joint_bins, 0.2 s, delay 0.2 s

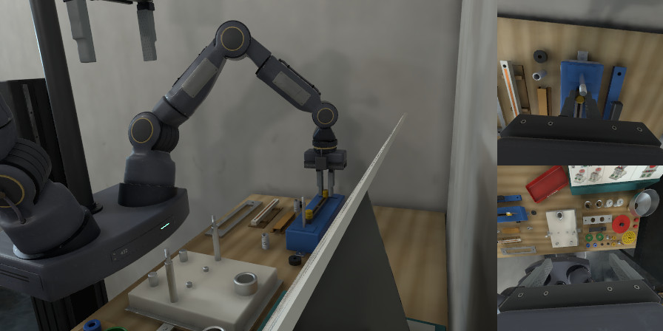R joints -36 5 -8 75 -18 108 23, 360 -182 478, 0 0 -100, 0 -100 0, 110. L joints 7 41 -22 85 -6 48 70, 500 391 83, 0 0 -100, 100 -1 0, 18. Torso joints 552. Base. Camera 764 -595 445, -44 86 -26, 90 44 -7

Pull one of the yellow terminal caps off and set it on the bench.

128 128 128 129 128 128 128 255 131 126 133 129 123 129 132 0 128 128 128 128
